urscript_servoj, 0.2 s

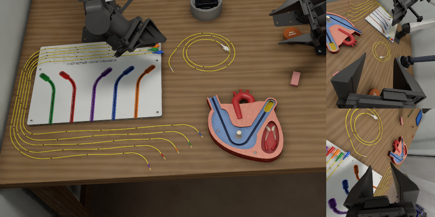R joints 9 -36 141 46 53 49, 220 -143 125, 28 65 -70, 39 59 70, 50. L joints -13 -14 139 79 29 90, 239 167 158, 1 -90 -45, -89 -21 40, 75. Camera 940 -49 966, -51 -8 -85, 1 99 -11
servoj([0.1604, -0.6208, 2.4657, 0.8027, 0.9262, 0.8617]) # right
rq_move(85) # right
servoj([-0.2278, -0.2434, 2.4201, 1.3765, 0.5072, 1.5746]) # left
rq_move(0) # left

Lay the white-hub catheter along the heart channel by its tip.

servoj([0.2409, -0.6103, 2.4551, 0.8000, 1.0249, 0.8079]) # right
rq_move(95) # right
